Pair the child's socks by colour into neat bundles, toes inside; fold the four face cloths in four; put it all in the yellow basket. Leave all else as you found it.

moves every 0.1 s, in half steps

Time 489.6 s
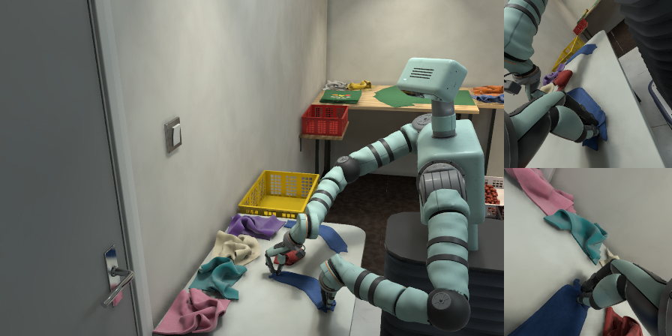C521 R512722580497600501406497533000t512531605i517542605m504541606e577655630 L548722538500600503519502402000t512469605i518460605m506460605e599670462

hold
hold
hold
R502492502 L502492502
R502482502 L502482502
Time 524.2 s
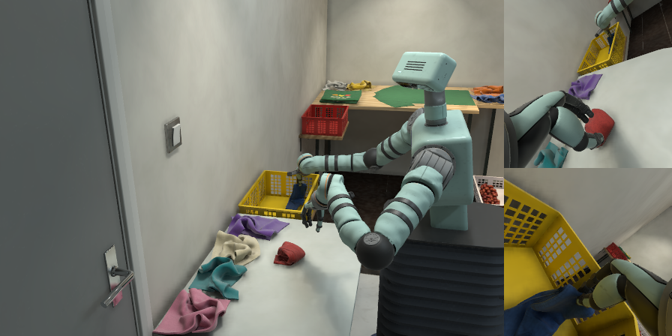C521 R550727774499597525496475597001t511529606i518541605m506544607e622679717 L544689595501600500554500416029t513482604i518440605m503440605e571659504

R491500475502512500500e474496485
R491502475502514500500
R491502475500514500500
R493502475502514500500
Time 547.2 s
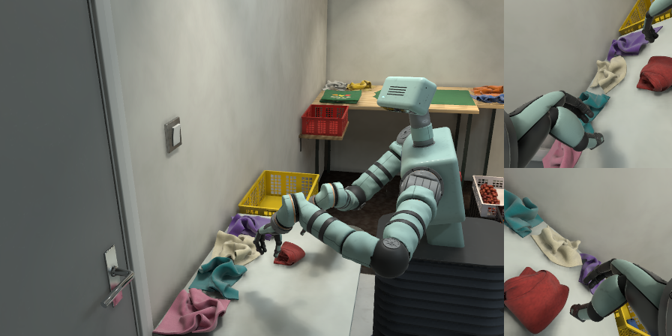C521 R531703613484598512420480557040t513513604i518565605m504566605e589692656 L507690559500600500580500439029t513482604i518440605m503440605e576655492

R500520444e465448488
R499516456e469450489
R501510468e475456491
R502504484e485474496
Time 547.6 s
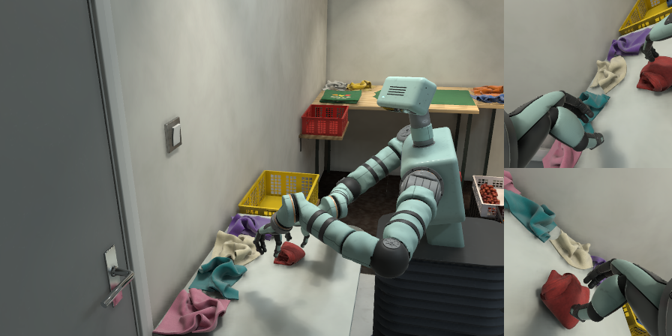C521 R530707602484598512420480556040t513513604i518565605m504566605e583683653 L507690559500600500580500439029t513482604i518440605m503440605e576655492

hold
hold
hold
hold
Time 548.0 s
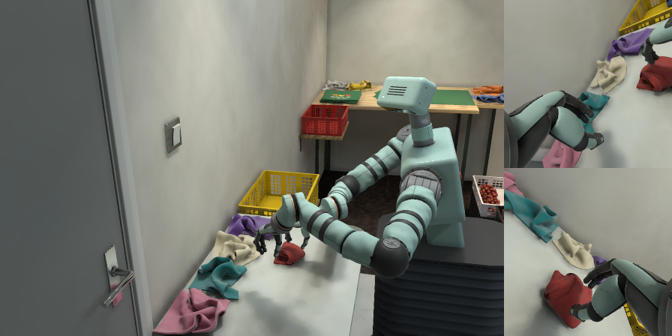C521 R530708602484598511420481556040t513513604i518565605m504566605e582682653 L507690559500600500580500439029t513482604i518440605m503440605e576655492

R504496504 L502496500
hold
hold
hold
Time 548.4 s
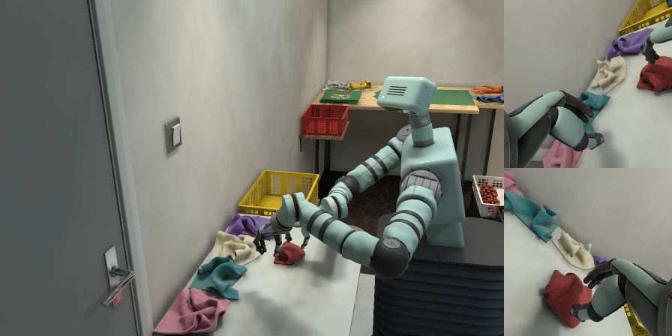C521 R530707602484598511420481556040t513513604i518565605m504566605e582682653 L507690559500600500580500439029t513482604i518440605m503440605e576655492

R504502500
R506510497e492488501
R508516495e488480503
R506520495e486476503
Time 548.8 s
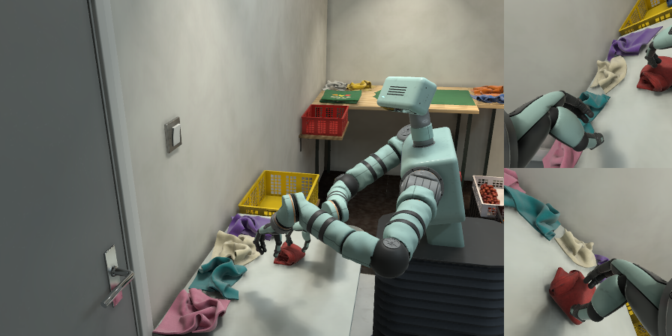C521 R531711601484598511420481556040t513513604i518565605m504566605e581680653 L507690559500600500580500439029t513482604i518440605m503440605e576655492

R506526497e486476503
R504528500e488478501
R504526500e490480501
R504524502e490480499
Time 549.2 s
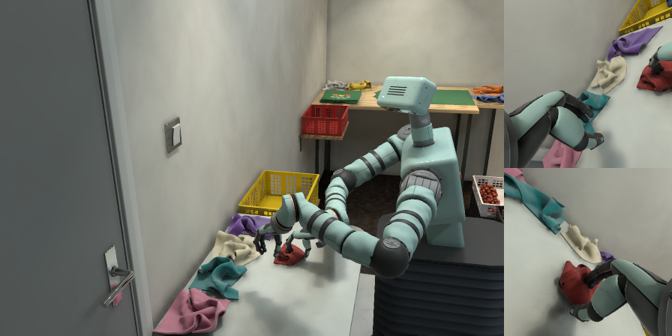C521 R531718600484598511420480556040t513513604i518566605m504566605e579676654 L507690559500600500580500439029t513482604i518440605m503440605e576655492

R502518502e494484499
R502512502e496488496
R504506502
hold
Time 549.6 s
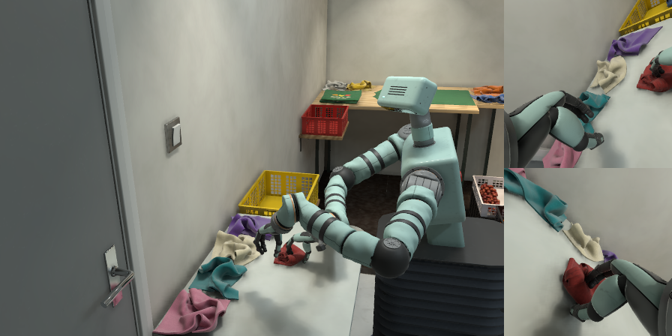C521 R531720600484598511420480556041t513513604i518566605m504566605e578673654 L507690559500600500580500439029t513482604i518440605m503440605e576655492

hold
Ri500500501
hold
Ri500499501
hold
Ri500499500
Rm499500501
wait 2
Rt500503500i500495500m500497500
Rt500505500i500494500m500495500
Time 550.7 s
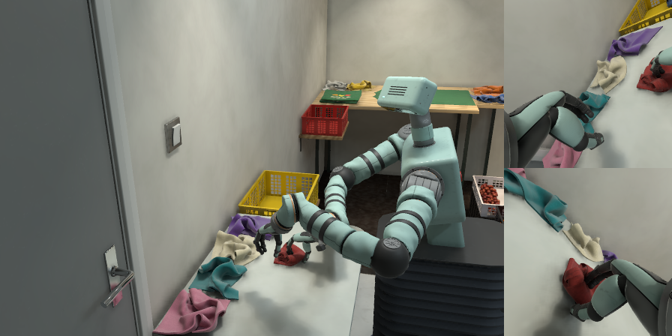C521 R531720600483598511420480556038t513514604i518565606m503565605e578673654 L507690559500600500580500439029t513482604i518440605m503440605e576655492

Rm500495500e496490498
R504504502t500504500i500493500m500495500
R504504502t500504500i500493500m500495500
Rt500504500i500497499m500494500
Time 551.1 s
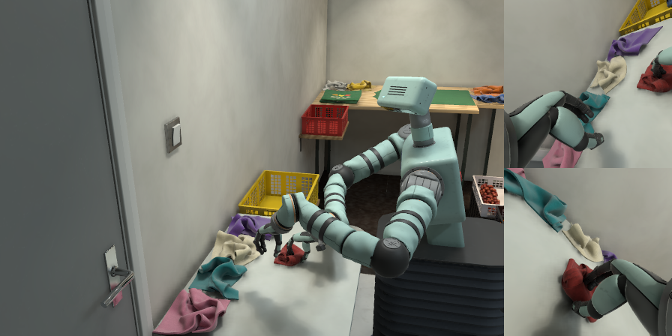C521 R531720600483598511420480556029t513519604i518562606m503561606e577672654 L507690559500600500580500439029t513482604i518440605m503440605e576655492

Rt500504500m500494500
Rt500504500m500494499
Rt500504500i500499500m500499499
Rt500504500i500501500
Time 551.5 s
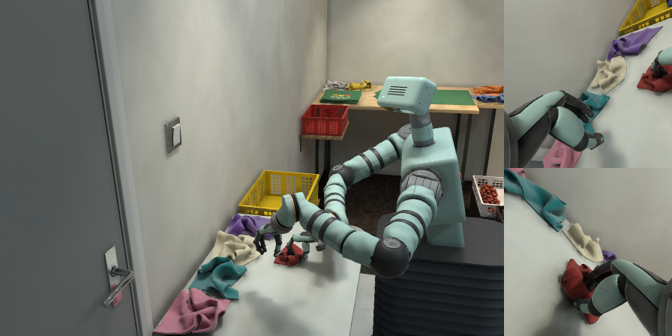C521 R531720600483598511420480556024t513524604i518562605m503559605e577672654 L507690559500600500580500439029t513482604i518440605m503440605e576655492

Rt500504500
Rt500504500m500500501
Rt500504500i500501500
Rt500504500
Rt500504500
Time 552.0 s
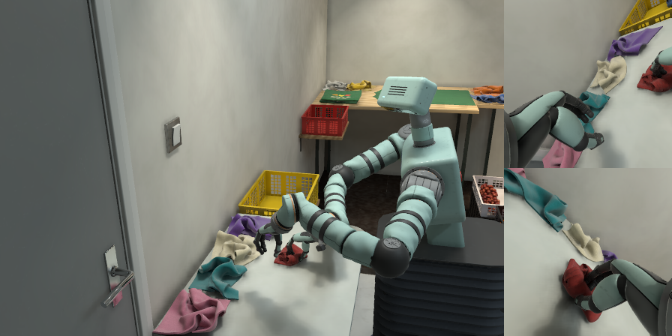C521 R531720600483598511420480556021t513528605i518563605m503561606e577672654 L507690559500600500580500439029t513482604i518440605m503440605e576655492

Rt500504500
Rt500504500
Rt500505500
Rt500505500
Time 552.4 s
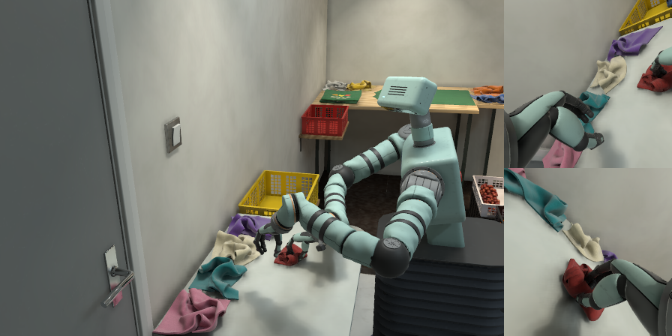C521 R531720600483598511420480556018t513532605i518563605m503561606e577672654 L507690559500600500580500439029t513482604i518440605m503440605e576655492

Rt500506500m500499500
Rt500507499
Rt500507499
Rt501510496i500495500m500495499
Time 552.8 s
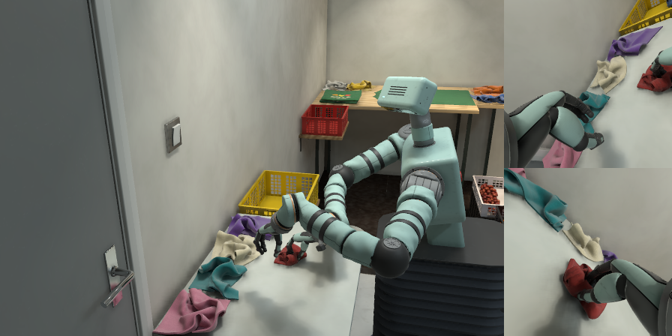C521 R531720600484598511420480556013t513536605i518564605m503561606e577672654 L507690559500600500580500439029t513482604i518440605m503440605e576655492

Rt501518493i500488499m500491498
Rt502522490i499485497m500489497
Ri499486497e500496498
Rm501491498
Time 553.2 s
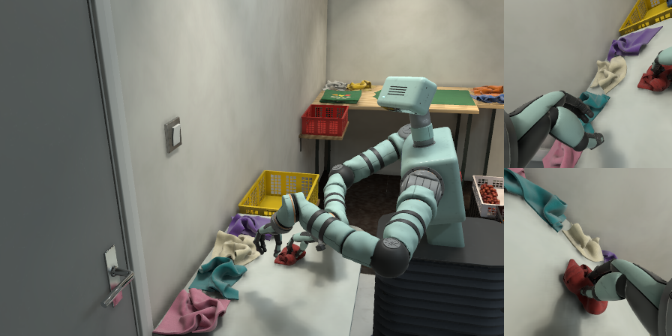C521 R531720600483598511420480556002t513544603i517560605m503558605e577671654 L507690559500600500580500439029t513482604i518440605m503440605e576655492

Re496488496
R504506502
Re496488496
hold
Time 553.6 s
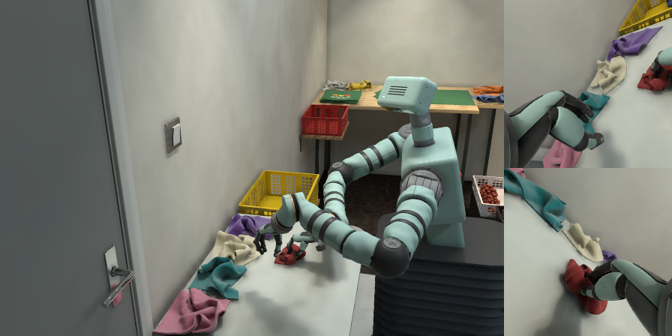C521 R531720601483598512420480556002t513544603i517560605m503558605e576668653 L507690559500600500580500439029t513482604i518440605m503440605e576655492

hold
hold
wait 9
R500500504
R497492506498498498500e495488507
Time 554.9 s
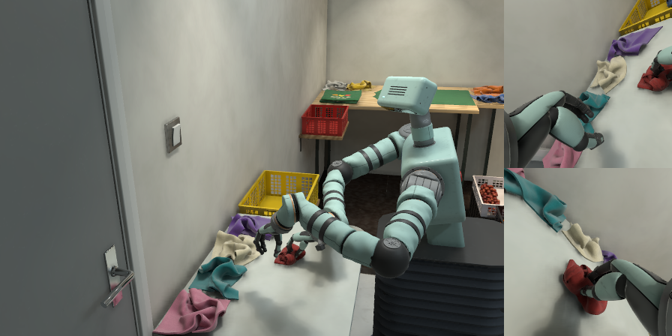C521 R531720601484598511420480556002t513544603i517560605m503557605e575667654 L507690559500600500580500439029t513482604i518440605m503440605e576655492

R495482509e489474509
R491474513500496498500e487464511
R490466515t502517492m500492497e490470517
R492462517500496500500e490476519
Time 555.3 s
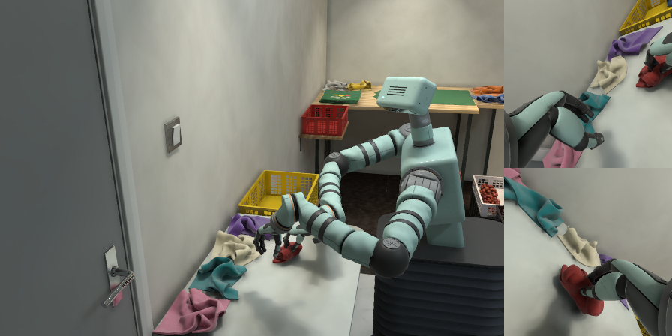C521 R528714603484598511418481554002t513544603i517559605m503557605e573661657 L507690559500600500580500439029t513482604i518440605m503440605e576655492

R492464519500494502500i500488497
R492464519i500487497
R494464521502498502500
R496466523502496504500
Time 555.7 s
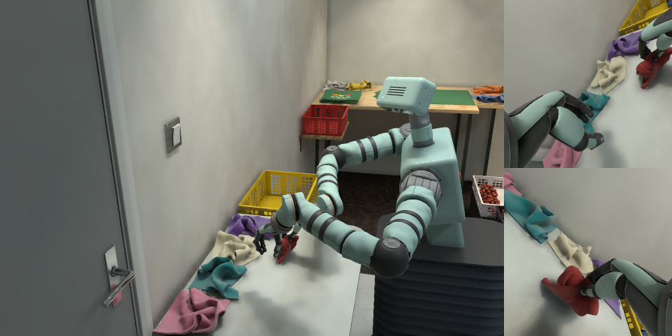C521 R526707608482598511417479551002t513544603i518559605m503557605e571656662 L507690559500600500580500439029t513482604i518440605m503440605e576655492

R498466522m501491497
R499466524502498502500
R499468528502498504500
R499468528502498504500
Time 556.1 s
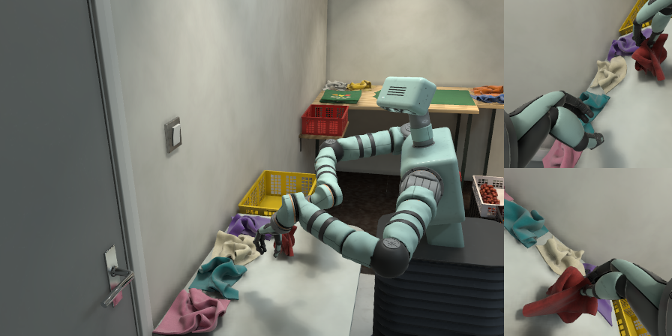C521 R525700613479597512416476549001t514544603i518559605m504557605e570652668 L507690559500600500580500439029t513482604i518440605m503440605e576655492

R501472528502498502500
R503474526502498502500
R502478520
R502484516500498502500
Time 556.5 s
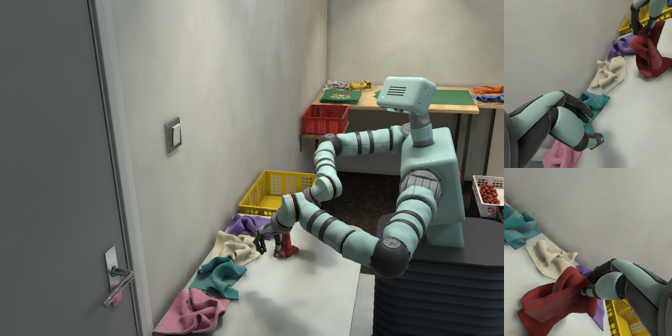C521 R525695618478597512416475548001t514544603i518559605m504557605e570648674 L507690559500600500580500439029t513482604i518440605m503440605e576655492

R503490508
hold
hold
hold
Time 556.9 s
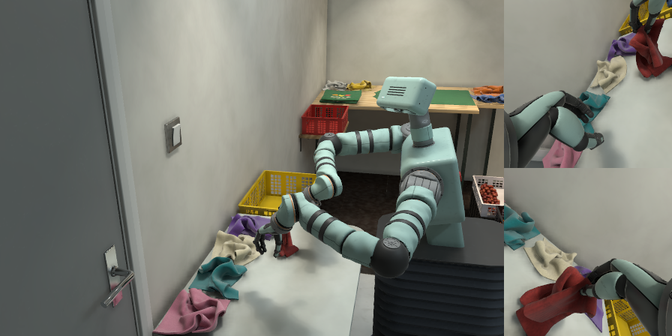C521 R525695619477597512416474547001t514544603i518559605m504557605e570648675 L507690559500600500580500439029t513482604i518440605m503440605e576655492

hold
R505490514500502502500
R507480527
R510472537502502502500
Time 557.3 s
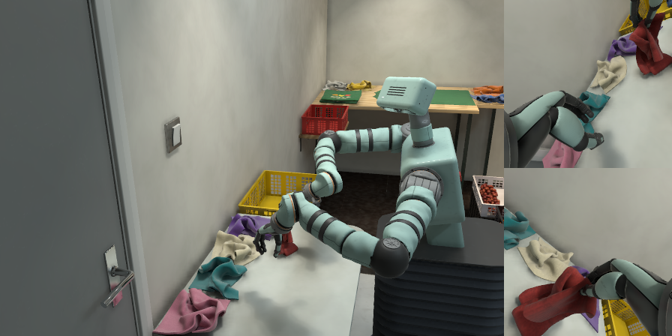C521 R526692623476596513416473548001t514544603i518559605m504557606e570646678 L507690559500600500580500439029t513482604i518440605m503440605e576655492

R511468547502504502500
R510466555502504504500
R510464559502504504500
R511472561502506502500
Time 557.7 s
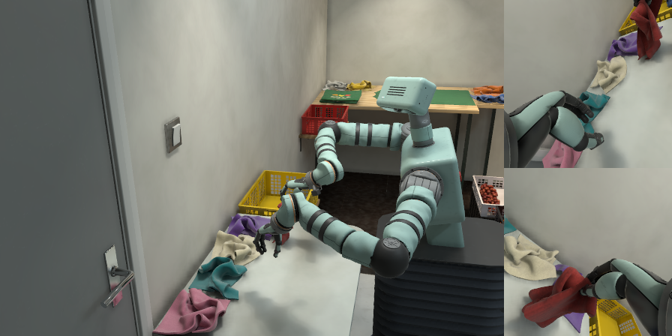C521 R527685635474596515418470550001t514544603i518559605m504557606e571639688 L507690559500600500580500439029t513482604i518440605m503440605e576655492

R511478563502506502500
R509486563502506502500e517498550
R507492566502508502500e519504550
R507494568502508502500e521502550
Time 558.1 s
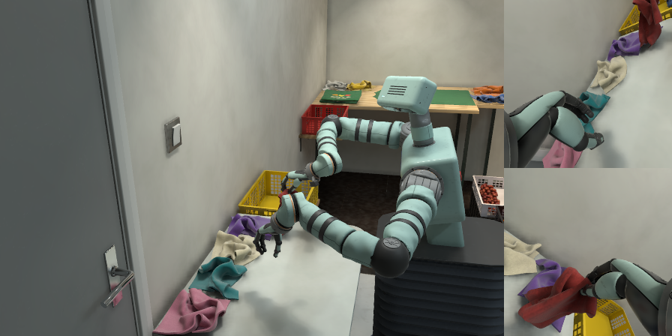C521 R529683649474595517421468553001t514544603i518559605m504557606e576637700 L507690559500600500580500439029t513482604i518440605m503440605e576655492

R507496568502508500500e521502550
R505496568502510500500e523504548
R505496570502510502500
R505494570502508502500
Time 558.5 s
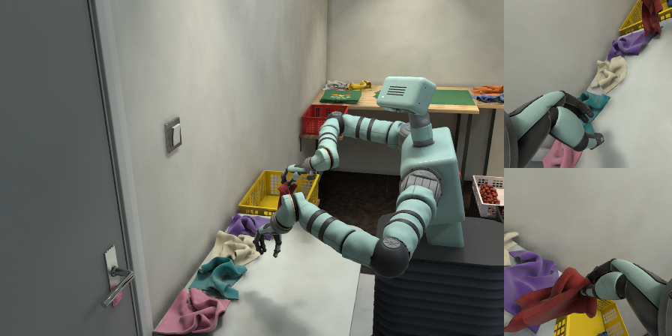C521 R530683665474595520425467558001t514544603i518559605m504557606e581637711 L507690559500600500580500439029t513482604i518440605m503440605e576655492

R505496570500508500500
R503496570500510500500
R501496570502510502500
R501496570502508502500
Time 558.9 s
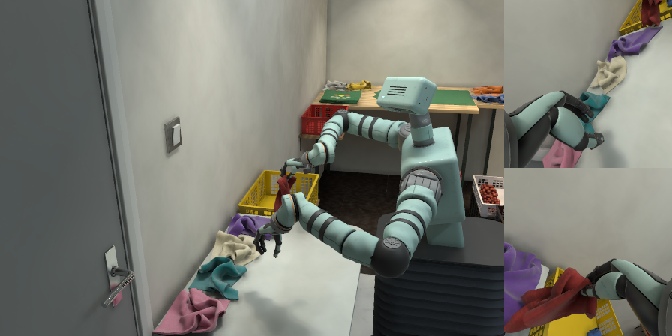C521 R530682681475594522430467563001t513544603i518559605m504557606e589638722 L507690559500600500580500439029t513482604i518440605m503440605e576655491

R501496570500508500500
R501496570500508500500
R501496570502508502500
R501496568502510502500
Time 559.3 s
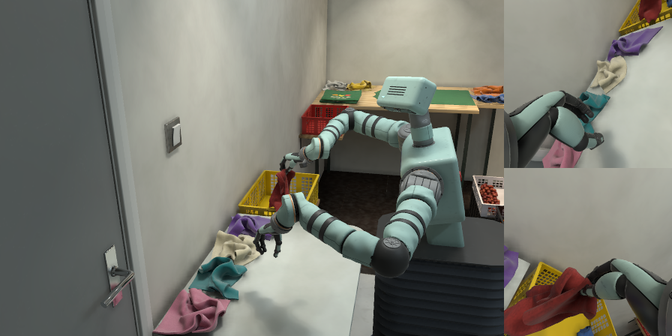C521 R530682696476594524434466567001t513544603i518559605m504557606e598639730 L507690559500600500580500439029t513482604i518440605m503440605e576655491

R499498568502510502500
R499498568502510502500
R499500568500510502500
R497500569500510502500
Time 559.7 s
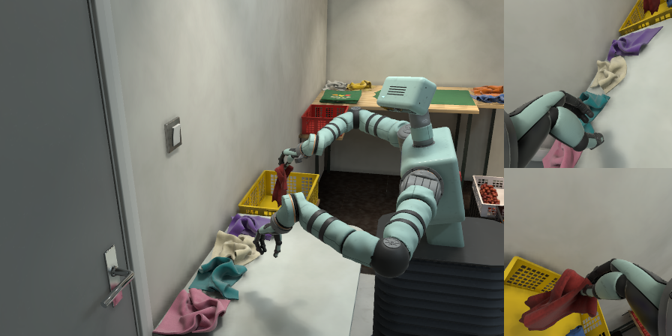C521 R529683712477594526439465572001t513544603i518559605m504557606e606639735 L507690559500600500580500439029t513482604i518440605m503440605e576655491

R497504569502510502500
R495506571502510502500
R493508571500510502500
R493510569500510502500
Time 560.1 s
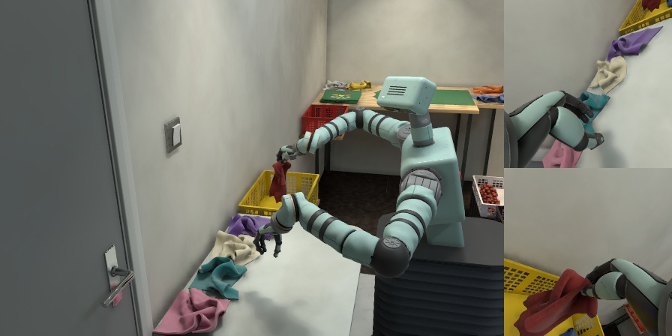C521 R527685728479594529445465576001t513544603i518559605m504557606e611640738 L507690559500600500580500439029t513482604i518440605m503440605e576655491

R495512569502510500500
R493514569502510502500
R493516567502510502500e504504502
R493516565502510502500
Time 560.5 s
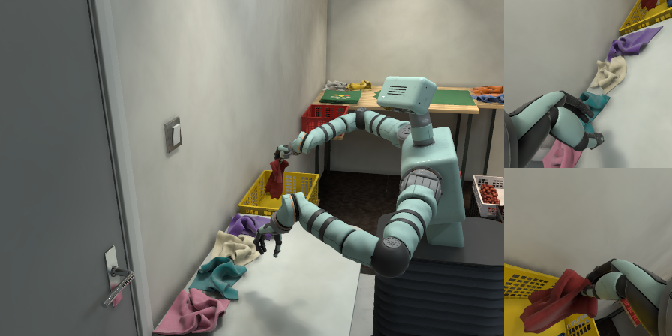C521 R526689743481593531451463579001t513544603i518559605m504557606e614641740 L507690559500600500580500439029t513482604i518440605m503440605e576655492

R491518565500510502500
R491522563500510502500
R492522561502510502500
R492522557502510502500
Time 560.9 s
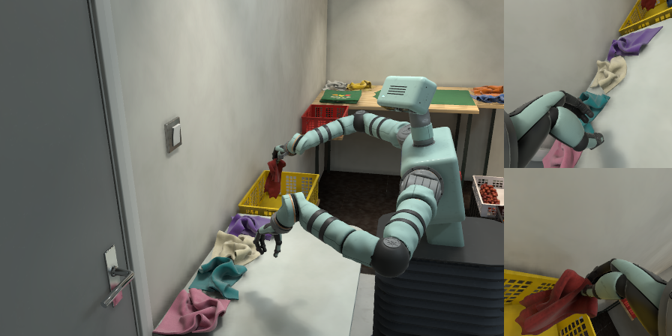C521 R523694758483593533458463583001t513544603i518559605m504557606e613644739 L507690559500600500580500439029t513482604i518440605m503440605e576655492

R492522555502508502500
R493526551502506502500
R493532549500506500500
R491540547
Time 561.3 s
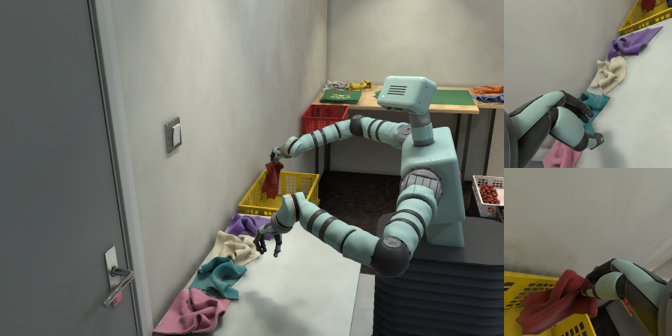C521 R521701770485593534462463585001t513544603i518559605m504557606e610649738 L507690559500600500580500439029t513482604i518440605m503440605e576655491

R493544545500502502500
R492546539500502502500e474526483
R493544533500502502500
R495534525502502502500
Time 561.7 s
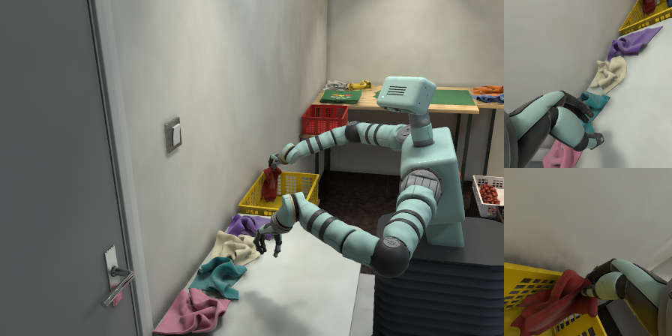C521 R519712778485593534464463585001t513544603i518559605m504557606e606654735 L507690559500600500580500439029t513482604i518440605m503440605e576655491

R498524516
R501512508
R502502500
R502498498
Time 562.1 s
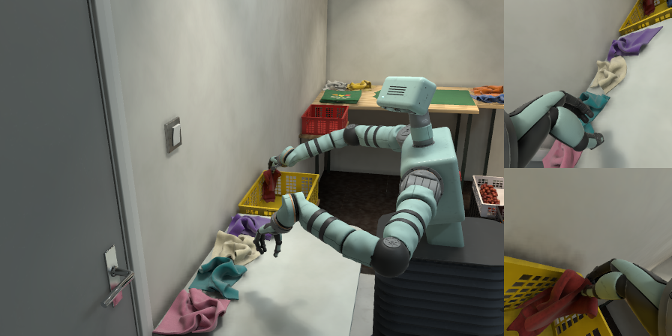C521 R519715780485592535464462585001t513544603i518559605m504557606e604657733 L507690559500600500580500439029t513482604i518440605m503440605e576655491

hold
hold
hold
hold
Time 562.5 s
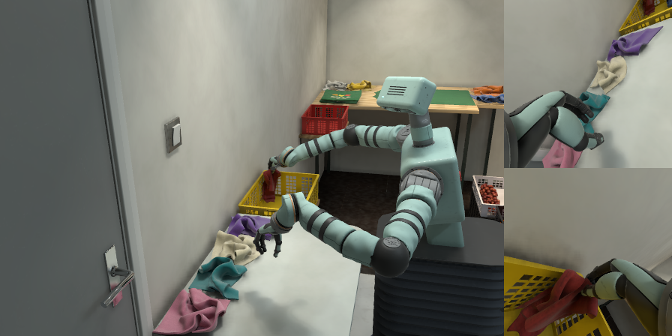C521 R519715780485592535464462585001t513544603i518559605m504557606e604657733 L507690559500600500580500439029t513482604i518440605m503440605e576655491

hold
hold
hold
hold
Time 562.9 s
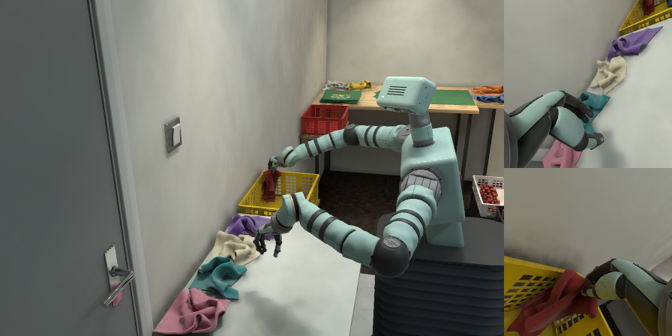C521 R519715780485592535464462585001t513544603i518559605m504557606e604657733 L507690559500600500580500439029t513482604i518440605m503440605e576655491

hold
hold
R503492488498502500500
R505488475498504500500
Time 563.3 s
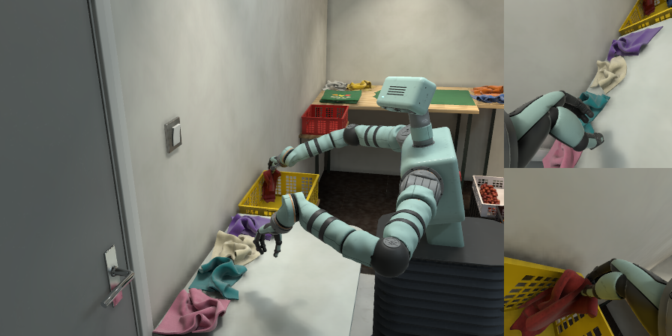C521 R519714778485593535465463586001t513544603i518559605m504557606e604657733 L507690559500600500580500439029t513482604i518440605m503440605e576655491

R506484465498506498500
R508482459498508498500
R507480451496508498500
R508480447496508498500
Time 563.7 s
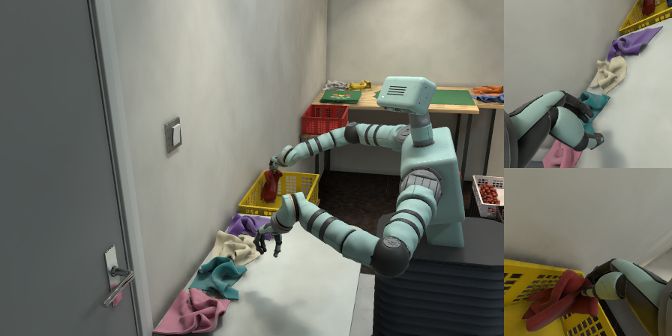C521 R520711768488594533469465588001t512544603i518559605m504557606e605655734 L507690559500600500580500439029t513482604i518440605m503440605e576655491

R508482445496510498500e491490495
R508484443496510498500e487492491
R508486443496510498500t503518491e485498490
R508488445496508498500
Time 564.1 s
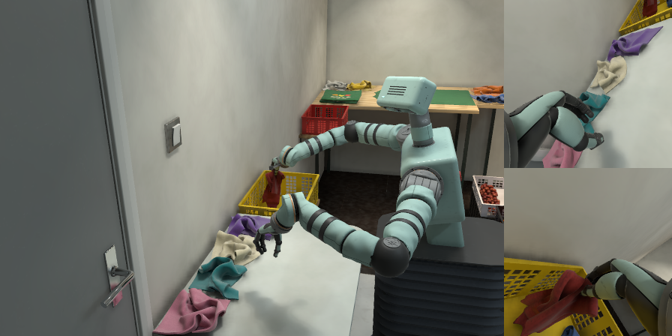C521 R521708756491594531475467591001t512544603i518559605m504557606e603653733 L507690559500600500580500439029t513482604i518440605m503440605e576655491

R508492445496508498500
R508494443496510498500
R510496443496508498500
R510498445496506498500
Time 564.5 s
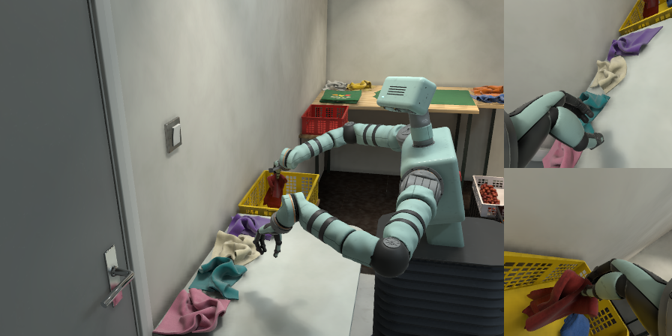C521 R523707743493595529480470593001t512544603i518559605m504557606e601654731 L507690559500600500580500439029t513482604i518440605m503440605e576655491

R508500445496506498500
R508500443496506498500
R510500443496506498500e478500482
R510500445496506498500
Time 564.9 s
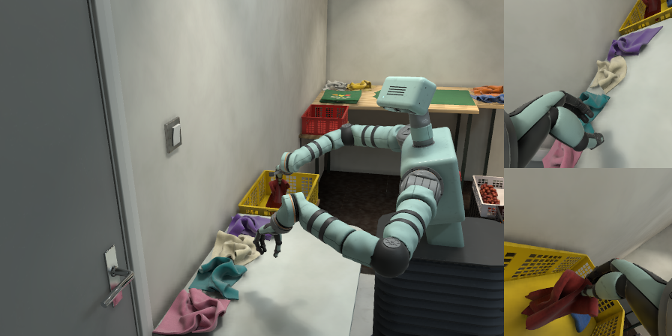C521 R525708730495596527485473595001t512544603i518558605m504557606e597655728 L507690559500600500580500439029t513482604i518440605m503440605e576655491

R510500445496506498500
R508502447496506498500
R508502459
R507502473498502500500
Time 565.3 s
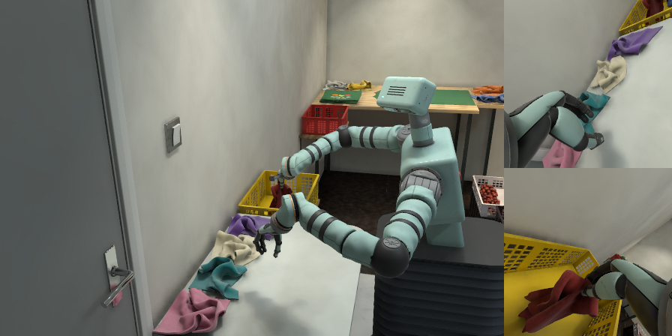C521 R526709720496597525487475596001t512544603i518558605m504557606e593655725 L507690559500600500580500439029t513482604i518440605m503440605e576655491

R506502477498502500500
R500504466496500498500e473464477
R503504468496500498500e453390459
R509502471496504498500e442344424
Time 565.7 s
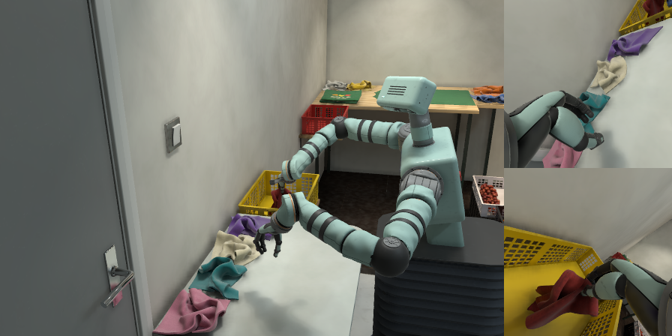C521 R526711713497597522488477597001t512544603i518558605m504557606e587644720 L507690559500600500580500439029t513482604i518440605m503440605e576655491

R511498475496508498500e445368401
R507494475e463420413
R505500473498504500500e475460432
R504500483e485480457
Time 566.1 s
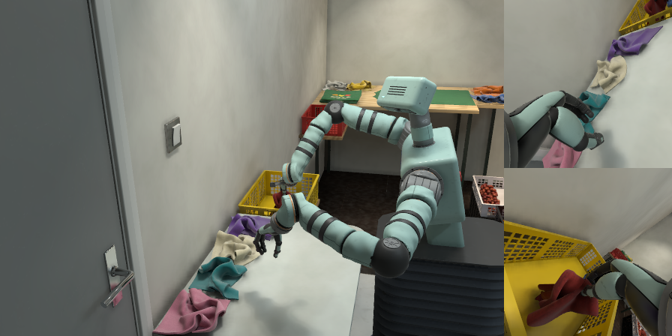C521 R527712707498598521492478597001t512544603i518558605m504557606e579623702 L507690559500600500580500439029t513482604i518440605m503440605e576655491

R503498494
hold
hold
hold
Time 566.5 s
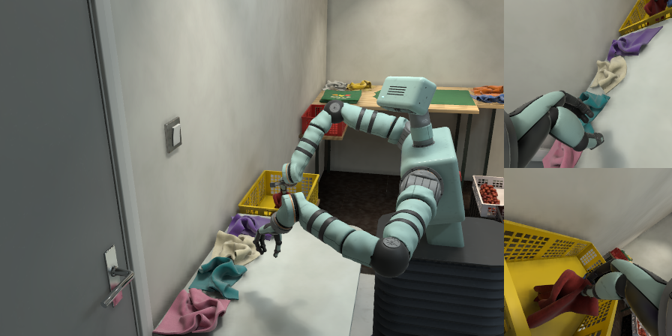C521 R528712707498598521492479597001t512544603i518558605m504557606e578622699 L507690559500600500580500439029t513482604i518440605m503440605e576655491

hold
hold
hold
hold
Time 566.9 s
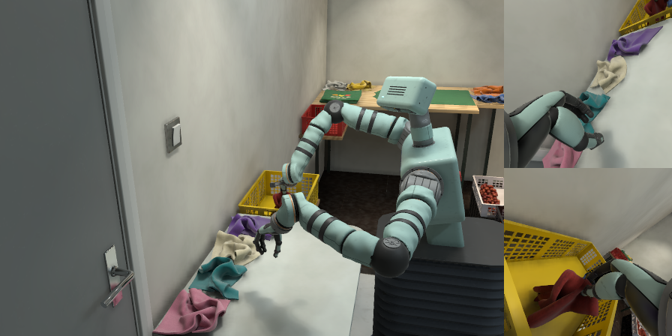C521 R528712707498598521492479597001t512544603i518558605m504557606e578622700 L507690559500600500580500439029t513482604i518440605m503440605e576655491

hold
R503502506498502500500
R503506512
R502510518498502500500
R500514520498502500500
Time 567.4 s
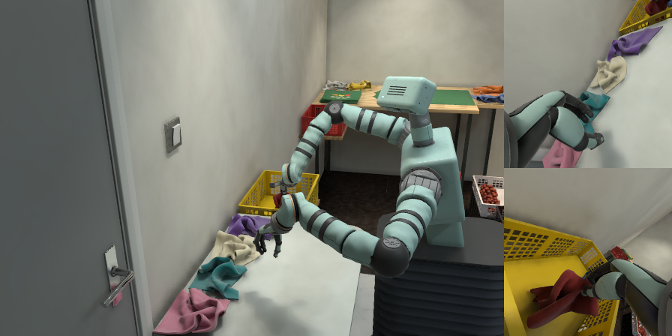C521 R528714709499598520493480598001t512544603i518558605m504557606e578624701 L507690559500600500580500439029t513482604i518440605m503440605e576655491

R500516522498502500500
R501518524496504500500
R501520526
R503520526496500500500
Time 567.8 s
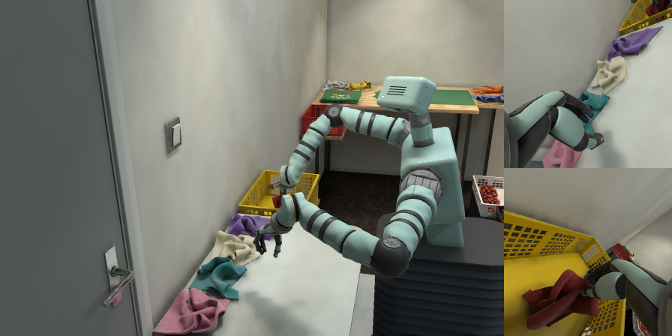C521 R527718714499598518495482598001t512544603i518558605m504557606e579628704 L507690559500600500580500439029t513482604i518440605m503440605e576655491

R503520524494500501500
R500522522e506530519
R500522522496500500500e509538525
R501522524496500500500
